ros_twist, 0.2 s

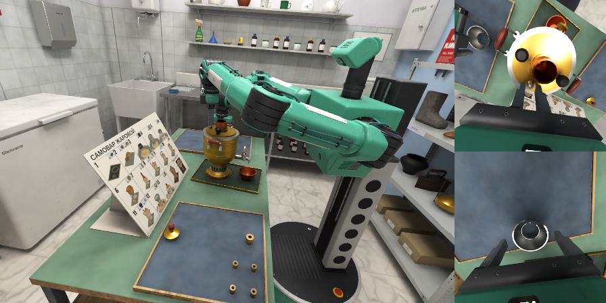R 563 -237 90, 0 0 -100, -98 21 0, 102. L 607 -11 250, -1 0 -100, -15 99 0, 21. Base. Camera 557 852 541, -3 -90 -44, -100 0 8

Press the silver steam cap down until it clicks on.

right_twist: {linear: {x: 0.000, y: 0.000, z: 0.000}, angular: {x: 0.00, y: 0.00, z: 0.00}}
right_gripper: {position: 0.102}
left_twist: {linear: {x: 0.000, y: 0.000, z: 0.000}, angular: {x: 0.00, y: 0.00, z: 0.00}}
left_gripper: {position: 0.024}
cmd_vel: {linear: {x: 0.000, y: 0.000}, angular: {z: 0.00}}
